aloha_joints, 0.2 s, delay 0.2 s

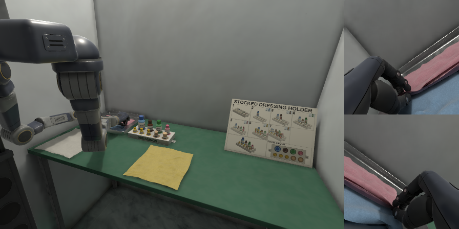R joints -37 30 7 47 -86 -31 91, 657 45 30, 62 0 -79, 79 0 62, 0, tips 16 32 124, 23 45 124, 6 45 125, -10 43 56, -22 42 51. L joints 34 18 -36 66 31 -7 -20, 658 256 30, 62 0 -79, -79 0 -62, 0, tips 16 -32 124, 24 -46 124, 6 -48 124, -10 -43 56, -22 -42 51. Torso joints 599. Base. Camera -319 -621 541, 89 29 -36, 32 -95 3
[0.602, 0.323, -0.621, 1.153, 0.533, -0.115, -0.355, 0.00, 0.016, -0.032, 0.124, 0.024, -0.046, 0.124, 0.006, -0.048, 0.124, -0.010, -0.043, 0.056, -0.022, -0.042, 0.051, -0.651, 0.530, 0.120, 0.820, -1.508, -0.548, 1.580, 0.00, 0.016, 0.032, 0.124, 0.023, 0.045, 0.124, 0.006, 0.045, 0.125, -0.010, 0.043, 0.056, -0.022, 0.042, 0.051, 0.599, 0.000, 0.000, 0.000]

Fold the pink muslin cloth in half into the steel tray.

[0.630, 0.302, -0.641, 1.178, 0.540, -0.117, -0.368, 0.00, 0.016, -0.040, 0.121, 0.022, -0.043, 0.123, 0.006, -0.044, 0.122, -0.010, -0.043, 0.056, -0.021, -0.041, 0.052, -0.667, 0.509, 0.130, 0.863, -1.476, -0.557, 1.543, 0.00, 0.016, 0.041, 0.121, 0.021, 0.042, 0.122, 0.005, 0.041, 0.123, -0.010, 0.043, 0.056, -0.022, 0.042, 0.051, 0.599, 0.000, 0.000, 0.000]
